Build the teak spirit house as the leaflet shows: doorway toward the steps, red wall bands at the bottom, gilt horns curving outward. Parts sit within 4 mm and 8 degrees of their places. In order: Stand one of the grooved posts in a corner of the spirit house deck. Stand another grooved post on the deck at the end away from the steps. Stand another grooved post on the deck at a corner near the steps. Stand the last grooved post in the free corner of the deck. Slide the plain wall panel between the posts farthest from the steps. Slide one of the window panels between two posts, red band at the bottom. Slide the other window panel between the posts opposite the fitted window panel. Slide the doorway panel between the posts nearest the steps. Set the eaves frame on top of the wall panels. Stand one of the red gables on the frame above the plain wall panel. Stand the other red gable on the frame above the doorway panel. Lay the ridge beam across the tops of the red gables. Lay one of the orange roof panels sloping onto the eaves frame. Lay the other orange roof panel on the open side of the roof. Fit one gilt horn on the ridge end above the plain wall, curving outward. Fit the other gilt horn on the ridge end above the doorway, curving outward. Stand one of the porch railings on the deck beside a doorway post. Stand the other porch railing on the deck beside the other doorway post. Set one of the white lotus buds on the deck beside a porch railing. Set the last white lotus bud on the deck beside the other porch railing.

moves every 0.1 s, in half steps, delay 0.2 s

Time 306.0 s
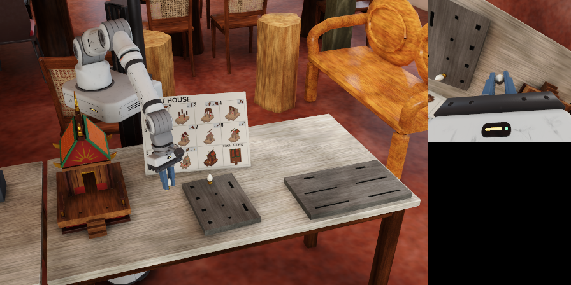C531 R452739574508599490436498423018e411633651

R416468459500460496500
R417470463499462494500
R416474466497462495500
R416476470495462496500
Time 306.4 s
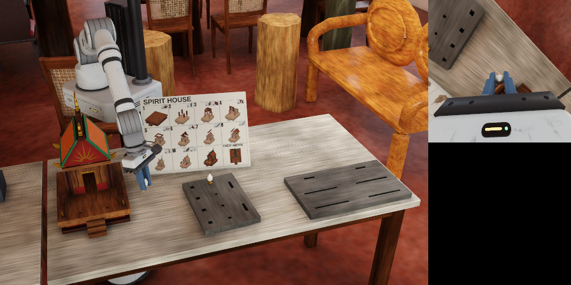C531 R435732565514599493460500408018e399630647

R416478475495462496500
R416484479495462496500
R416490484495462496500
R419498489497462495500
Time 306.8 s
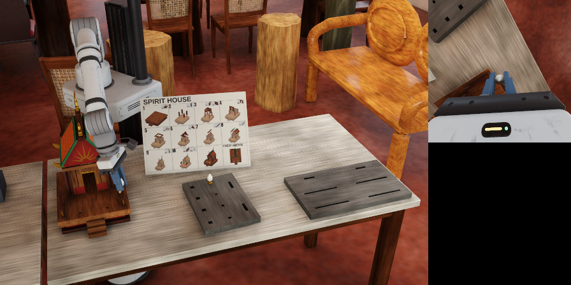C531 R417728560520598495487498401018e388629645

R420506495499460494500
R422520503499460494500
R424530511501462493500
R427546526504464491500
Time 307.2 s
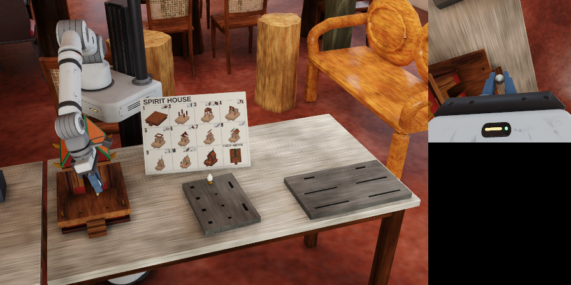C531 R400729559525597500515496401018e378630642

R434556533508464489500
R443564542509468488500
R455566543509472488500
R471558531508482493500
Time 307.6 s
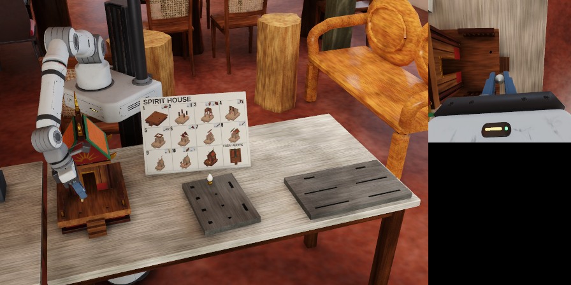C531 R386740565531594512539498408018e369637639

R488544516505492497500
R498524505
hold
R500500500
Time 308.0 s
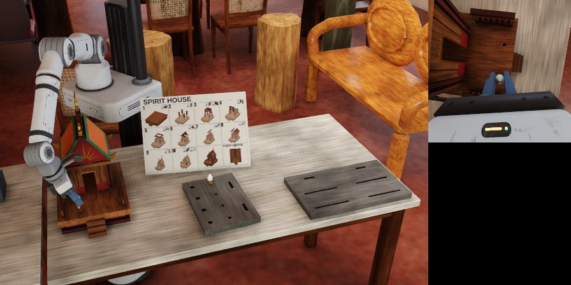C531 R382750570533593518547500412018e366643636

R500500500
hold
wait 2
R500510500
R500520500502500499500
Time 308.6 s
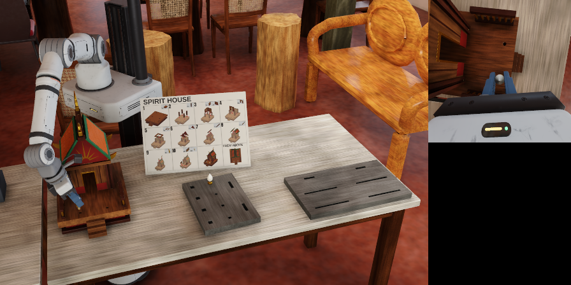C531 R382750570533593518547500412018e366643636

R500524500
R500520500
R500522500
R500522500
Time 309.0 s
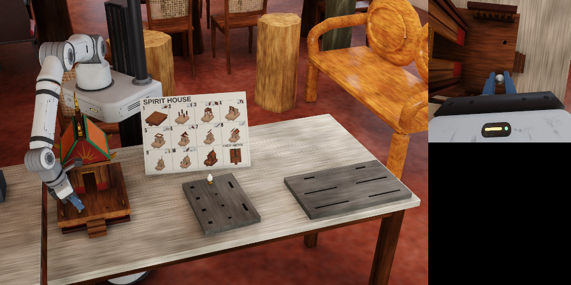C531 R382754570534592519547501412018e366647635

R500518500
hold
hold
R500502500500500500514
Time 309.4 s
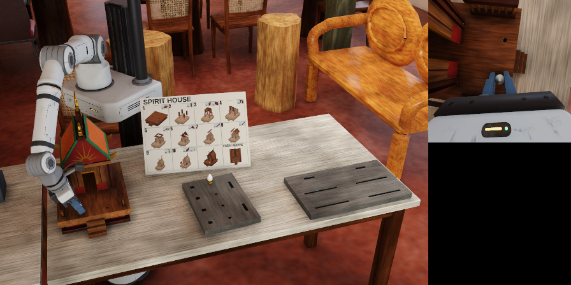C531 R382757570534592519547501412018e366649635

hold
hold
R500500500
hold
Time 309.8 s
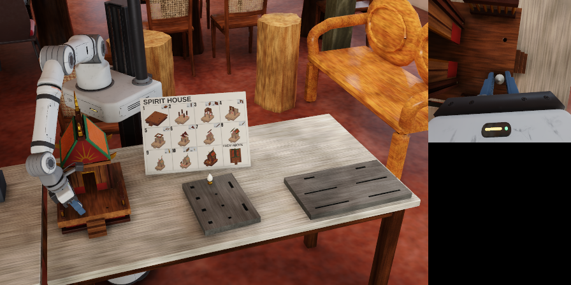C531 R382758570534592519547501412032e366649634

hold
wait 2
R500476500
R500454500
R498434501
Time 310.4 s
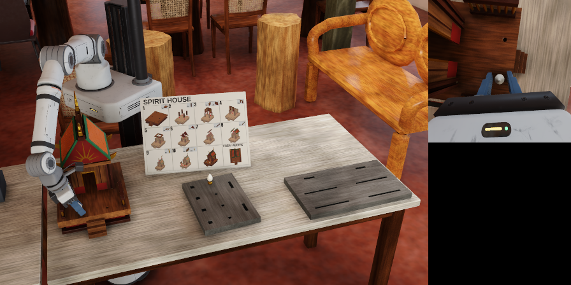C531 R382756570534592519547501412032e366648635

R502430499
R513438491498504501500
R528448480496510502500
R553448467495520503500
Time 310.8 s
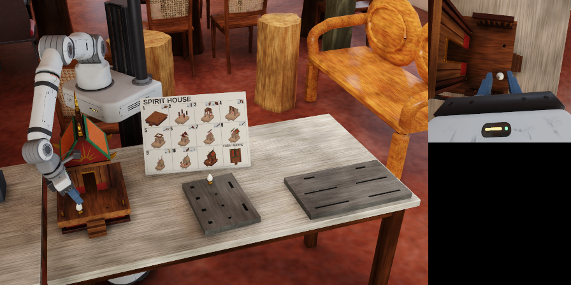C531 R383743569534593518546500411032e366639638

R575442457495528503500
R590444460495534503500
R597448468497536504500
R602456483502538504500
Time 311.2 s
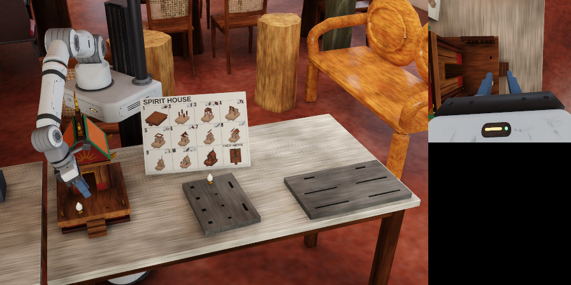C531 R400730560534594507526498403032e374634640

R606464498506538503500
R603478515509538504500
R598488526510538506500
R593502538511538508500
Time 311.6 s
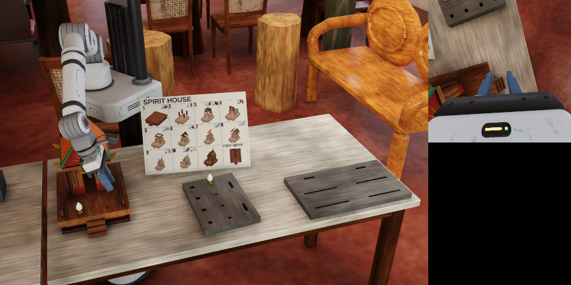C531 R419724560532595502502502400032e385631643

R589512547514536509500
R584522555513536511500
R579528562513534516500
R575536571511534517500
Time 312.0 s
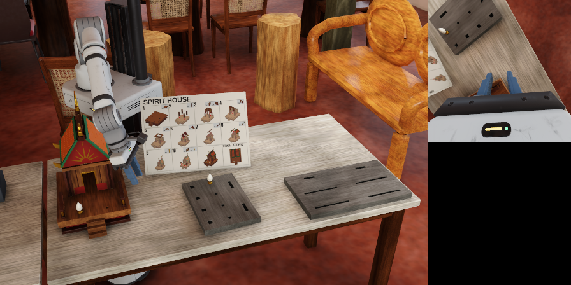C531 R437726569526597503475510404032e397628647

R570542576510534518500
R567546578504534516500
R567546578500534516500
R569546574494534515500
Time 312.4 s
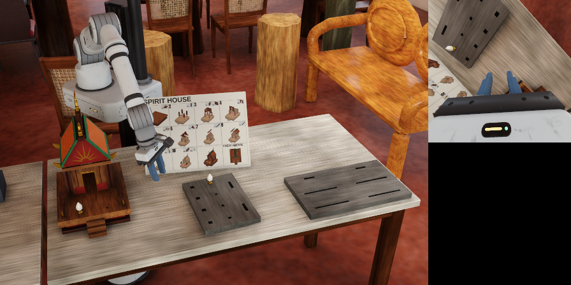C531 R453735584515599504451511414032e409627653

R572542570488536511500
R574536565485536506500
R575526559484536500500
R574520553484536495500
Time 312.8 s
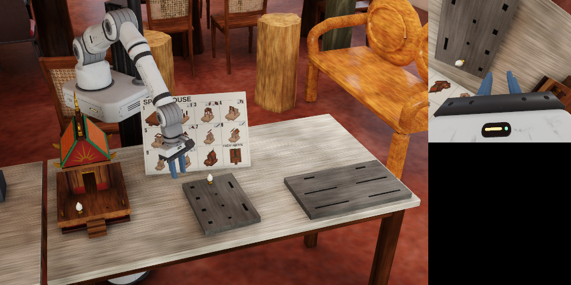C531 R470744600506600492428499431032e421627661

R573516551485536492508
R566514551488536491500
R559514550492536489500
R546514543495534491500
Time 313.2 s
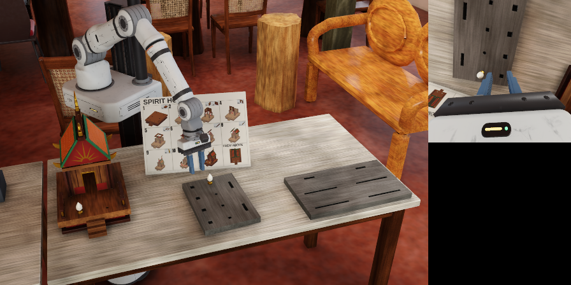C531 R483748610507598481414496449040e431626670

R533514537496528493500
R519522522498518496500
R506528511
R501520502
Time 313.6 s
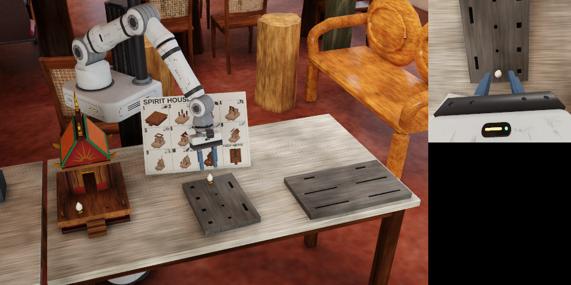C531 R490752618507597477405499468040e436628674

hold
hold
hold
hold
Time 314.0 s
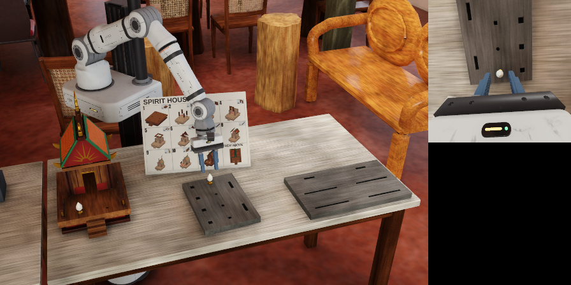C531 R490754618507597477405499468040e437630674

R501514502
R501530502
R499544503
R498548501
R500544500
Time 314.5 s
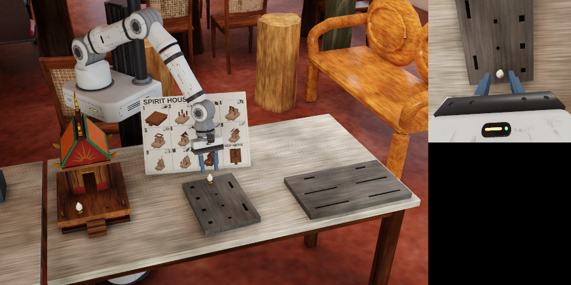C531 R490759618507597477405499468040e438633673

R502536499
R500520500
hold
hold
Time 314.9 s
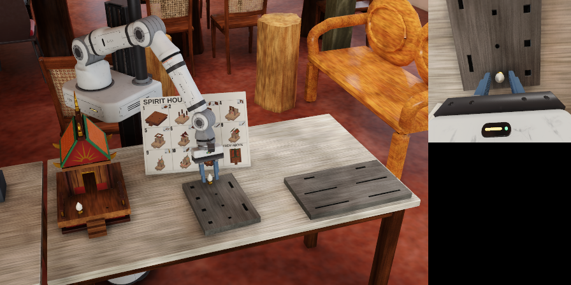C531 R491766618507597477405499468040e440639672

R500500500500500500460
hold
hold
hold
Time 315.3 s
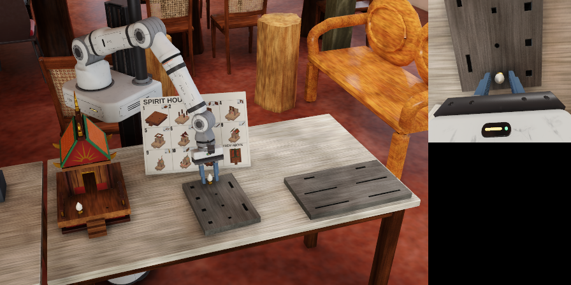C531 R490767618507597477405499468039e440639672

hold
hold
hold
hold
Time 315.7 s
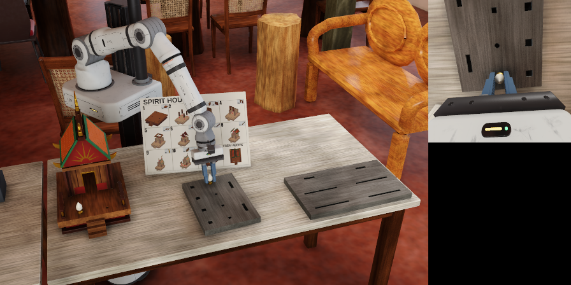C531 R490767618507597477405499468018e440639672

R500480500
R497458499500502500500
R491444496500512500500
R482446492500524500500
R465454482500532500500
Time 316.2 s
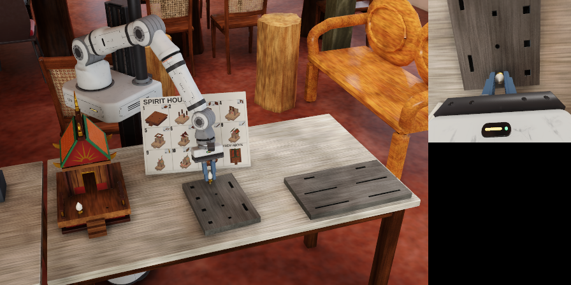C531 R490761618507597477405500469018e438634673

R445462473500536500500
R432470466500538500500
R428474464500540500500
R428478464500540500500
